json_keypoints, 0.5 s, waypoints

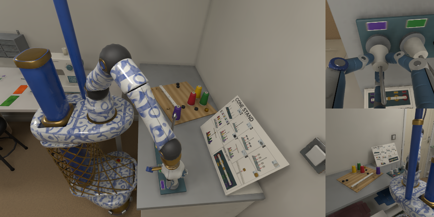R 418 -359 925, 20 7 -98, 48 86 16, 24, tips 0 -20 145, 17 10 146, -18 10 145. Base. Camera 274 -671 1603, 13 74 -66, 99 -10 9
{"arm": {"points": [393.8, -367.5, 1042.7, 407.2, -377.9, 921.8, 428.7, -339.7, 929.1], "thumb": [0.0, -19.8, 145.5], "index": [17.3, 9.7, 145.9], "middle": [-18.2, 10.0, 145.5]}, "base": [0.0, 0.0, 0.000]}

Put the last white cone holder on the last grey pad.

{"arm": {"points": [392.6, -366.9, 1024.5, 410.8, -371.5, 905.0, 425.1, -346.1, 909.9], "thumb": [0.0, -11.0, 141.6], "index": [5.4, 4.4, 140.7], "middle": [-6.5, 3.3, 139.8]}}
